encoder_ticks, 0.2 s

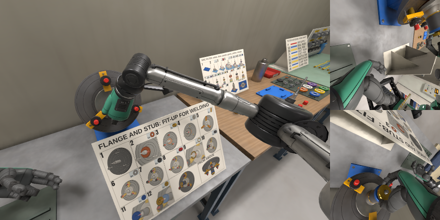R joints 76 21 -69 99 64 -73 -109, 527 77 249, 84 33 -43, -53 33 -79, 40, tips 11 20 124, 24 72 125, 7 77 125, -10 43 56, -22 42 51. L joints -5 73 -7 96 135 -84 41, 324 275 164, -48 -88 6, -46 31 83, 75, tips 15 -2 124, 23 -92 126, 6 -91 125, -10 -40 66, -22 -39 60. Torso joints 344. Base. Head -10 36. Camera 103 -16 548, 77 -13 -62, -17 -99 1
2916,2287,1260,3171,2782,1213,813,40,11,20,124,24,72,125,7,77,125,-10,43,56,-22,42,51,1988,2880,1967,3138,3589,1097,2517,75,15,-2,124,23,-92,126,6,-91,125,-10,-40,66,-22,-39,60,344,0,0,2048,1938,2458

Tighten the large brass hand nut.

2915,2283,1262,3171,2779,1220,821,26,15,29,123,23,68,125,6,71,124,-10,44,55,-22,42,51,1986,2881,1968,3136,3590,1095,2514,75,15,-2,124,23,-91,126,6,-92,125,-10,-40,66,-21,-39,59,345,0,0,2048,1939,2458
